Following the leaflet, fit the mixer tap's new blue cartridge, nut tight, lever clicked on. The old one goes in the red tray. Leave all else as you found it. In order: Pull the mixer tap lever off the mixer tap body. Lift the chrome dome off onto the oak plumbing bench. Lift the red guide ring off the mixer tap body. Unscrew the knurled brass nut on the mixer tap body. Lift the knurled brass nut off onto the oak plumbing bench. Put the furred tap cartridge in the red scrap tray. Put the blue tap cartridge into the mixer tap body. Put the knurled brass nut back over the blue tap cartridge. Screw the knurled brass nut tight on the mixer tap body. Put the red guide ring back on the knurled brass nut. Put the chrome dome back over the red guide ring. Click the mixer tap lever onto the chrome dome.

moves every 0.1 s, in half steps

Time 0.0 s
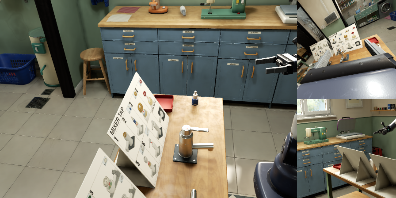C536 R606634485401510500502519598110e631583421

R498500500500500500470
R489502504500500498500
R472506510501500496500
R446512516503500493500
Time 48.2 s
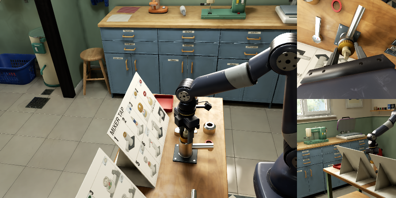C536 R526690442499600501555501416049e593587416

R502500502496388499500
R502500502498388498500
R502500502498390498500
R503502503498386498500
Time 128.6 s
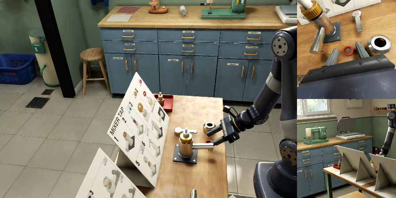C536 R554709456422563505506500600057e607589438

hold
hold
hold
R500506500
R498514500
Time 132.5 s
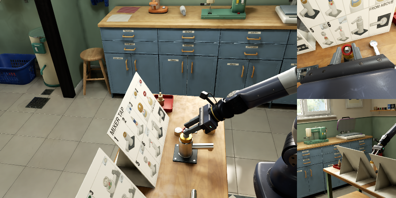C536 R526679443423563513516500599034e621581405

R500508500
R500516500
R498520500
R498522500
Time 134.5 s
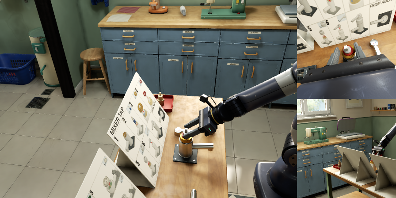C536 R526681443423563513517500599047e618581406

R502448500500500498532
R508446507
R516452517
R535470538500502498500
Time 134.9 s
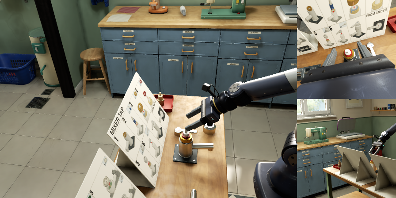C536 R527671444423563513517500599067e628582400

R551492559
R562514569500502500500
R567532574
R565550574500502502500
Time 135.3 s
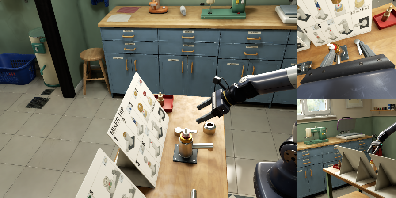C536 R542674460424563514518500598079e625581400

R557562567500504502500
R557572566
R554576562
R544574552500502500500
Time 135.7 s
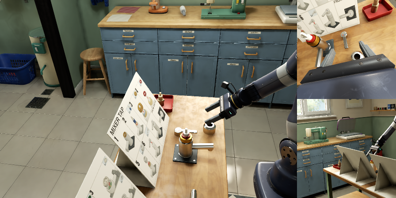C536 R553688473423563515519500598079e616583418

R533572540
R519556521502502500500
R508538507
R502518500
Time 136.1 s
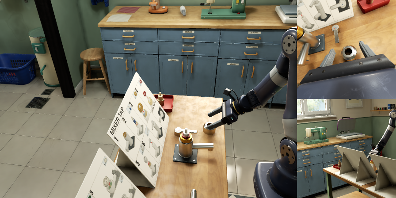C536 R557701478424563516520500598079e613587435

hold
hold
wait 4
R498500500
hold
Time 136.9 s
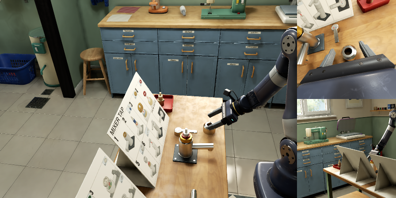C536 R557701478424563516520500598079e613587435

hold
hold
R500512500
R500526500
R498538500
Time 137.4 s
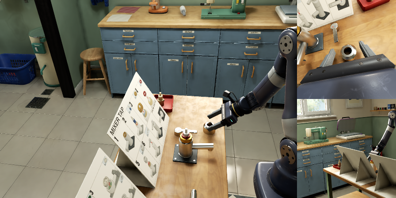C536 R557704478424563516520500598079e612589439

R498540500
R500532500
R500522500
R500510500
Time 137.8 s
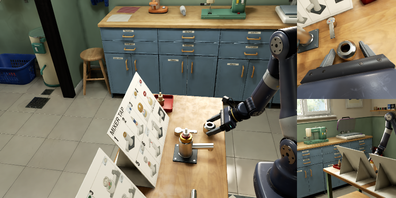C536 R557711478424563516520500598079e609593447

R500502500
hold
R500498500500500500460
R500498500500500500460
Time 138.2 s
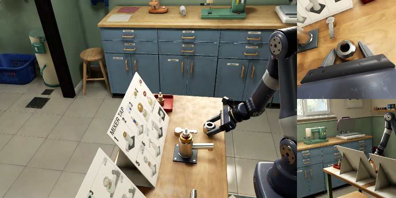C536 R557711478424563516520500598069e609593447

R500500500500500500460
R500500500500500500460
R500500500500500500460
R500500500500500500490
R500500500500500500490
R500500498500500500490
hold
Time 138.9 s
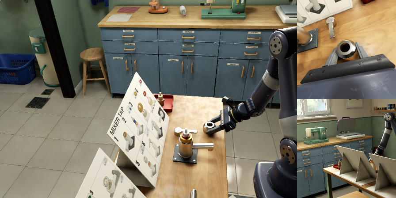C536 R557711478424563516520500598056e609593447

hold
R500500500
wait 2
R500482500
R500458500
R499428496
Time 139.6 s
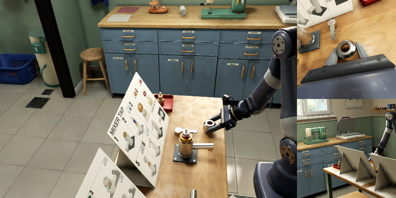C536 R557707478424563516520500598056e610591443

R494406491
R480402476
R465410460
R454420446498500498500
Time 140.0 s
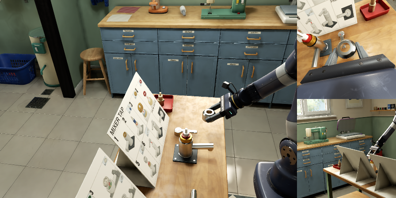C536 R553687474424563516520499598056e617582417

R446426440
R441434435
R436442432
R436456430
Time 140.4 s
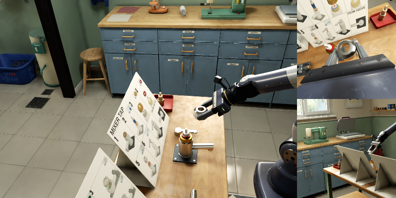C536 R540672459424563516521499598056e626581399

R434470428500498500500
R436488432
R449506443498500500500
R468526466
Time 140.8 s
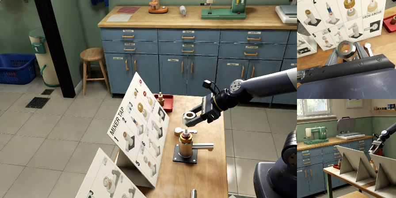C536 R527669445424563516520499598056e629582399

R482544483
R492550493
R498546500500500502500
R500538502
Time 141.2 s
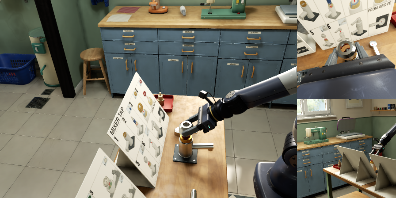C536 R525677442424563516520500598056e621581405

R501528504
R500516502
hold
hold
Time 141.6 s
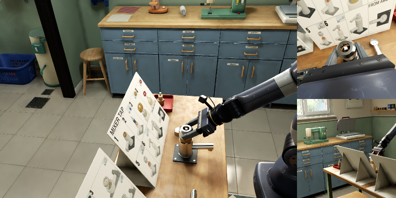C536 R525683443424563516520500598056e617581407

hold
hold
R500506500
R500514500
R500520500
